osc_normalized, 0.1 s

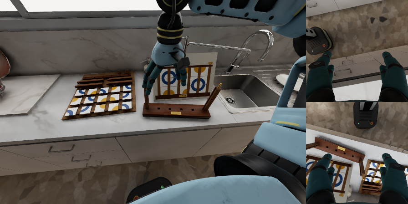R 380 -157 1243, 0 0 -100, 0 100 0, 112, tips 19 -66 131, 19 66 131, -19 66 131, -19 -66 131. L 404 649 1057, -20 10 -97, 44 90 0, 112, tips 19 66 131, 19 -66 131, -19 -66 131, -19 66 131. Base. Head -20 48. Camera 127 -25 1467, 62 -22 -75, -34 -94 0

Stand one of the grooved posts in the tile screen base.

[0.000, 0.000, 0.000, 0.000, 0.000, 0.000, -1.00, 0.000, 0.000, 0.000, 0.000, 0.000, 0.000, 0.000, 0.000, 0.000, 0.000, 0.000, 0.000, 0.000, 0.000, 0.000, 0.000, 0.000, 0.000, -1.00, 0.000, 0.000, 0.000, 0.000, 0.000, 0.000, 0.000, 0.000, 0.000, 0.000, 0.000, 0.000, 0.000, 0.005, -0.006, 0.000, 0.000]
